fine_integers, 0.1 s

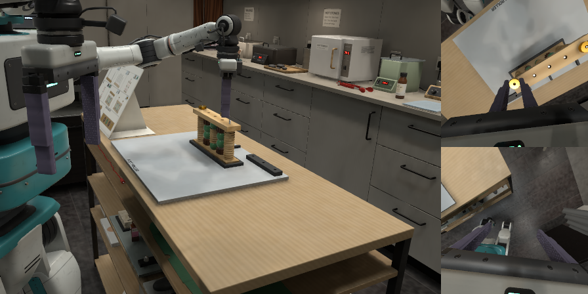R 318 -195 274, 0 0 -100, 0 -100 0, 128. L 455 456 190, -1 -1 -100, -23 97 -1, 29. Base. Camera 655 -749 493, -16 93 -32, 98 18 3
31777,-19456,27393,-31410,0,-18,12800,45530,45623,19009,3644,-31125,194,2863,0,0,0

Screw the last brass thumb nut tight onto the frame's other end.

31750,-19467,27401,-31409,0,-6,12800,46715,47397,19332,5288,-30965,57,0,-10,1,4
